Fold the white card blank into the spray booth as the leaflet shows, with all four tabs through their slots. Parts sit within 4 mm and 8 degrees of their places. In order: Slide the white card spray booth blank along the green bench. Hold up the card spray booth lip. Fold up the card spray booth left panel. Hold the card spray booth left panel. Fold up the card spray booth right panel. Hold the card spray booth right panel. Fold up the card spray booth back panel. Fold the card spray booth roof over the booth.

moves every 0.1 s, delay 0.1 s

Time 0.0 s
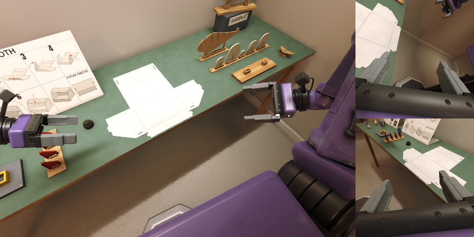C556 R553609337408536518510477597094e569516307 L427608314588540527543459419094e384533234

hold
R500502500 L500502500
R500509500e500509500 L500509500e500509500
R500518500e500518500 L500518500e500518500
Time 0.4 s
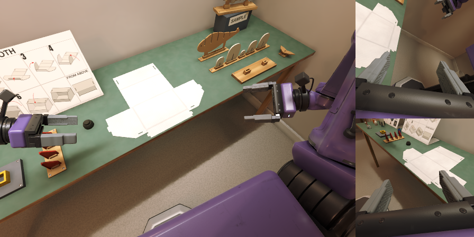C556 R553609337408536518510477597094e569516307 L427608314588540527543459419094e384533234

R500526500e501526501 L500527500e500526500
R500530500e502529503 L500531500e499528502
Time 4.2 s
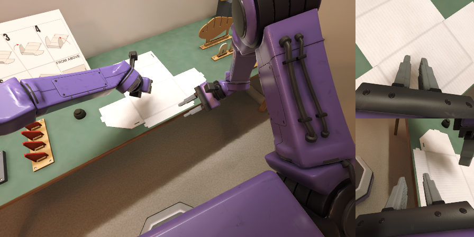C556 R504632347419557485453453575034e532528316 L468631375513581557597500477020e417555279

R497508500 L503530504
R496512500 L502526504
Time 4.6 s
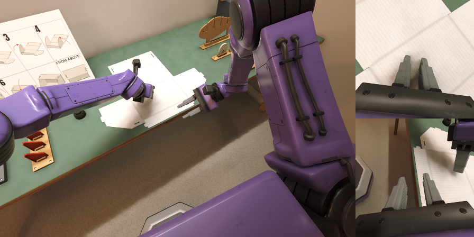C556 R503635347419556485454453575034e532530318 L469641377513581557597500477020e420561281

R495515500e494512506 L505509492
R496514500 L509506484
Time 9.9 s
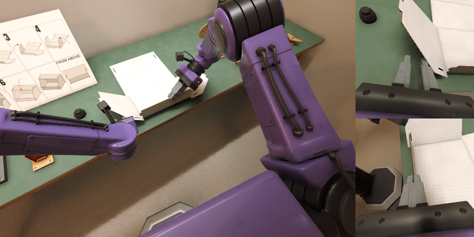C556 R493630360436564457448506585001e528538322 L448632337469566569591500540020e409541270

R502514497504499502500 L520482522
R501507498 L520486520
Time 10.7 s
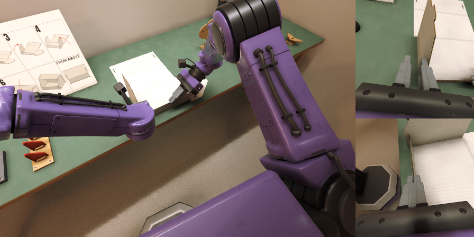C556 R494634360434564460448499585001e528540323 L459626347469565570591501541019e418540274

hold
L501495494
L502490488
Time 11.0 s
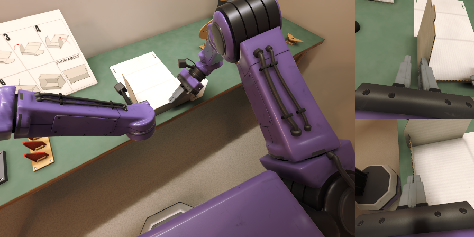C556 R494634360434564460448499585001e528540323 L459626347468564570591501541019e418540274

L508482482
L514479482500499500500
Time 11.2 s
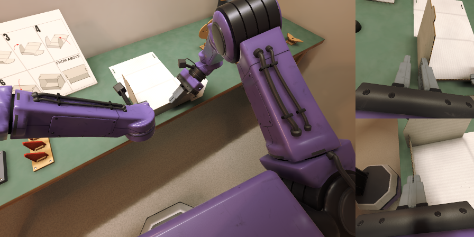C556 R494634359435564460447500585001e528539322 L459624345469564570591500541020e418539273

L517479496500492500500
L516483512500486500500
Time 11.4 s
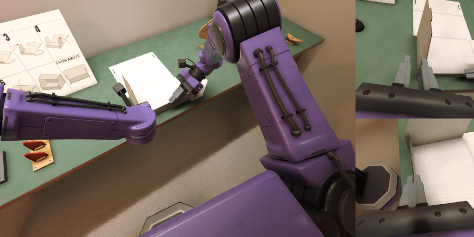C556 R494634360435564460447500585001e528540323 L461621342469564570591500541020e418536272

L507496522500487500500
L496510523
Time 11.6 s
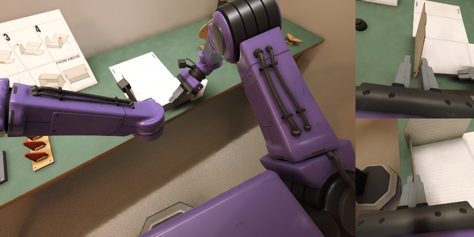C556 R494634360435564460447499585001e528540323 L464617343463564567588500548020e423535273

L489518520
L488517517
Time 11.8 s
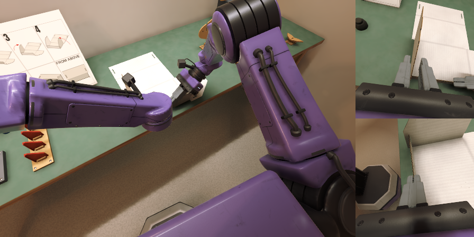C556 R493634359435564460447499585001e527540322 L464618347459564565585500553020e426537275

L493511511
hold
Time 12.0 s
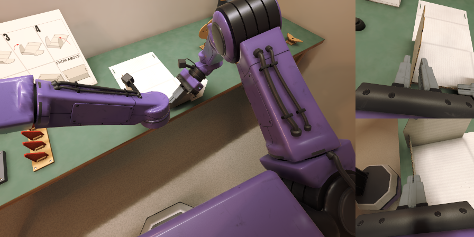C556 R494634359435564460447500585001e528539323 L462621350459564565585500553020e426540276

hold
hold
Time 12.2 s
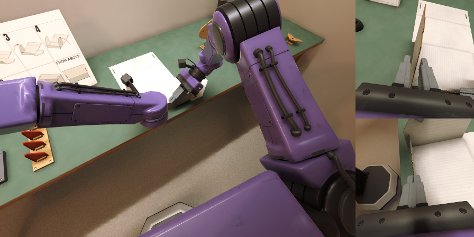C556 R494634359435564460447500585001e528540322 L461622352459564565585500553020e425541277

L500500500500500500480
hold
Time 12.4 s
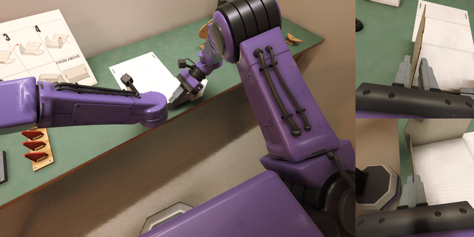C556 R494634359435564460447500585001e528540323 L461622352459564565585500553020e425541277

hold
hold
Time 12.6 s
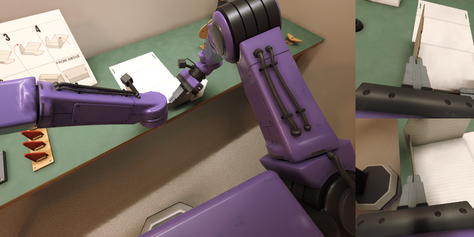C556 R494634359435564460447500585001e528540323 L461622351459564565585500553001e425541277

hold
hold
R500500500500500500500
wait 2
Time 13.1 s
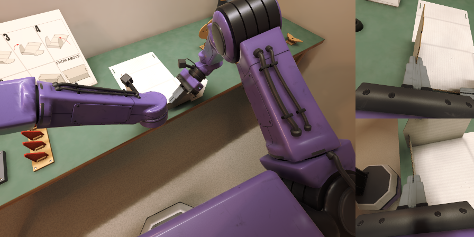C556 R494634359434564460448499585001e528539322 L461622351459564565585500553001e425541277

hold
R500500500500500500519
hold
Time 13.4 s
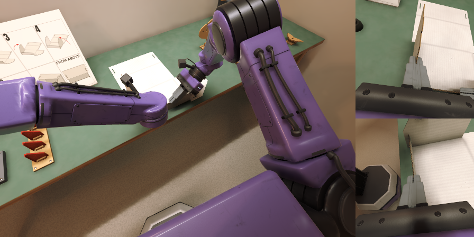C556 R494634359434564460448499585001e528539322 L461622351459564565585500553001e425541276

hold
hold
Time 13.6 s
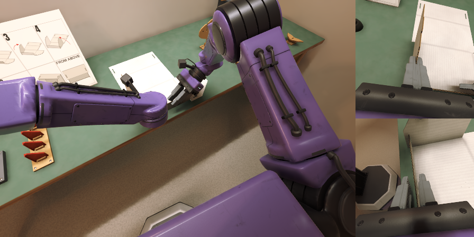C556 R494634359434564460448499585020e528539322 L461622351459564565585500553001e425541276

R503496502
R510487506499499499500
R518480508499503499500
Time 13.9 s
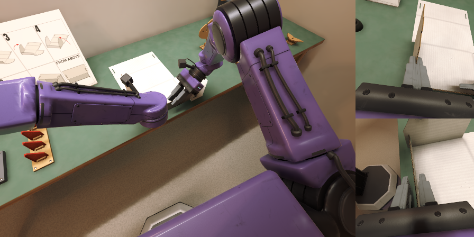C556 R494634359434564460448499585020e528539322 L461622351459564565585500553001e425541276

R524483503499513500500
R528489496500523500500e510473486 L500500500
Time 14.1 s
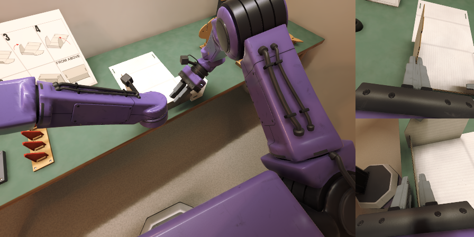C556 R497631361435564460448500585020e530537322 L461622351459564565585500553001e425541276

R531494492500529500500e509472483 L500499501499500499500
R533495493500531500500e510473483 L499498502498500498500
